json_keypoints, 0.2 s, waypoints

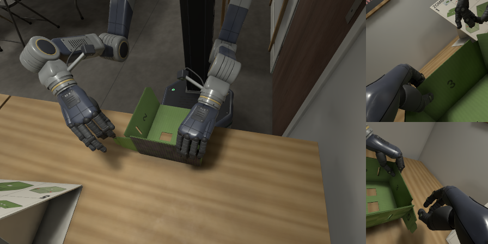R 661 -156 127, 8 30 -95, 75 61 26, 0, tips 28 50 120, 21 75 125, 4 55 125, -12 107 122, -28 105 102. L 679 59 81, 41 -16 -90, -84 32 -44, 0, tips 16 -42 123, 21 -56 125, 4 -52 124, -12 -51 122, -28 -52 109. Base. Camera 921 129 601, -54 -15 -83, -16 99 -7
{"right": {"points": [651.6, -191.9, 240.9, 653.6, -162.3, 124.2, 668.9, -149.8, 129.4], "thumb": [28.3, 49.6, 120.1], "index": [21.2, 75.3, 125.4], "middle": [3.6, 54.9, 125.1], "ring": [-12.2, 106.8, 121.6], "little": [-28.1, 104.7, 102.0]}, "left": {"points": [630.3, 78.0, 189.3, 670.7, 62.4, 77.0, 687.5, 56.1, 85.7], "thumb": [16.2, -41.6, 122.9], "index": [21.0, -56.1, 124.9], "middle": [4.2, -51.8, 123.8], "ring": [-12.4, -50.5, 121.9], "little": [-28.1, -51.9, 109.1]}, "base": [0.0, 0.0, 0.000]}

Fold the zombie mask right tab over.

{"right": {"points": [650.0, -191.6, 223.1, 651.8, -162.1, 106.3, 667.3, -149.4, 111.6], "thumb": [28.1, 49.4, 119.8], "index": [20.7, 75.8, 125.3], "middle": [3.6, 54.8, 125.1], "ring": [-12.1, 106.7, 121.7], "little": [-28.0, 104.9, 102.2]}, "left": {"points": [630.9, 78.0, 182.4, 671.8, 62.2, 70.3, 688.6, 55.8, 79.1], "thumb": [17.7, -68.8, 108.8], "index": [19.4, -35.6, 116.2], "middle": [4.7, -45.0, 119.9], "ring": [-12.4, -50.4, 121.9], "little": [-28.0, -51.9, 109.1]}}
